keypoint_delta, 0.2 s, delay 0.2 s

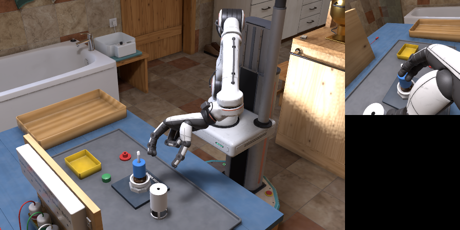R -29 779 1030, -43 75 -51, -76 1 65, 81, tips 21 15 177, 33 117 178, 9 117 178, -14 57 92, -30 57 82. Base. Camera 972, 0 51 86, 100 0 0

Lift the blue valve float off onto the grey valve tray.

R455504565486502506501500508t500499500i500500500m500500500r500500502l500499502 B500500500
